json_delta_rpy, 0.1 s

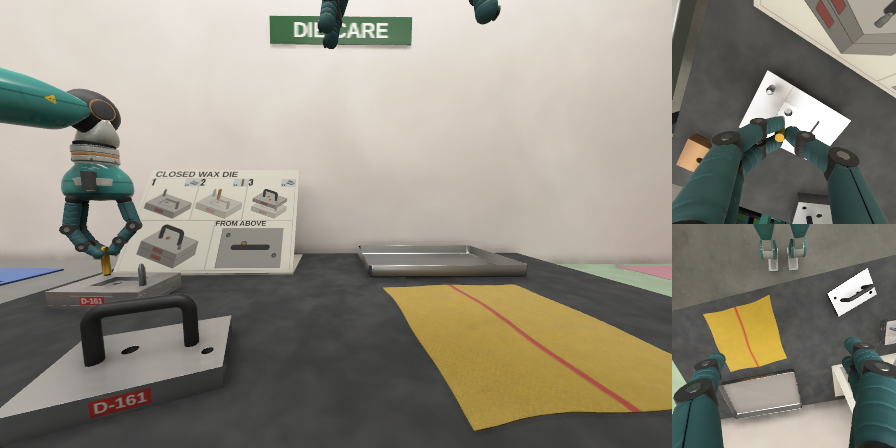R 440 -13 356, 0 0 -100, 0 100 0, 126, tips 0 -75 146, 12 74 147, -12 74 147. L 524 488 91, 0 -1 -100, 59 -81 1, 0, tips 0 9 145, 12 -8 146, -12 -8 146. Base. Camera 195 14 176, 98 16 -10, 16 -99 0

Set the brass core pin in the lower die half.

{"left": {"position": {"x": 6.9, "y": -2.5, "z": -0.5}, "rotation": {"roll": 0.1, "pitch": -0.2, "yaw": 1.0}}}
